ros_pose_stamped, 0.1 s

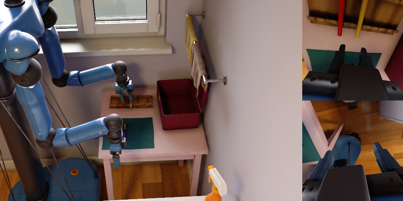R 394 -240 121, 0 0 -100, 0 -100 0, 94. L 440 195 86, 13 -1 -99, 99 -4 13, 34. Base. Camera 495 -1392 1468, 4 75 -66, 100 -5 0
right_pose: {position: {x: 0.3939, y: -0.2395, z: 0.1209}, orientation: {x: 1.000, y: 0.000, z: 0.002, w: 0.000}}
right_gripper: {position: 0.0940}
left_pose: {position: {x: 0.4397, y: 0.1952, z: 0.0861}, orientation: {x: 0.721, y: 0.690, z: 0.044, w: 0.049}}
left_gripper: {position: 0.0343}
base: {forward: 0.0000, left: 0.0000, turn_left: 0.000}

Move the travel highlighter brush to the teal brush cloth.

right_pose: {position: {x: 0.3941, y: -0.2394, z: 0.1208}, orientation: {x: 1.000, y: 0.000, z: 0.002, w: 0.001}}
left_pose: {position: {x: 0.4472, y: 0.2405, z: 0.0786}, orientation: {x: 0.721, y: 0.689, z: 0.048, w: 0.047}}
left_gripper: {position: 0.0313}
base: {forward: 0.0001, left: 0.0000, turn_left: 0.000}
